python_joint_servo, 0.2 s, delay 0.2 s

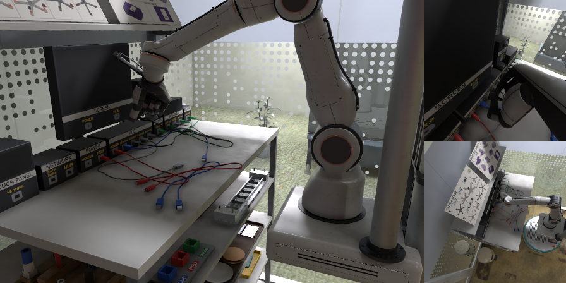R joints -2 13 102 -62 50 104, 727 -74 125, 43 11 -90, 25 -97 0, 5, tips 25 49 154, 25 86 156, 9 64 89, -15 61 79, -31 60 72. Torso joints 442. Base. Camera 2 884 415, 39 -87 -30, -91 -41 -1
arm.servo_j([-0.041, 0.222, 1.784, -1.077, 0.876, 1.814])
arm.gripper.move(0.005)
arm.move_thumb(0.025, 0.049, 0.154)
arm.move_index(0.025, 0.086, 0.156)
arm.move_middle(0.009, 0.064, 0.089)
arm.move_ring(-0.015, 0.061, 0.079)
arm.move_little(-0.031, 0.060, 0.072)
torso.move(0.442)
base.move(0.000, 0.000, 0.000)

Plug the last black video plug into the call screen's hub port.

arm.servo_j([-0.115, 0.337, 1.661, -1.238, 1.097, 2.102])
arm.gripper.move(0.000)
arm.move_thumb(0.027, 0.061, 0.149)
arm.move_index(0.027, 0.074, 0.150)
arm.move_ring(-0.015, 0.061, 0.080)
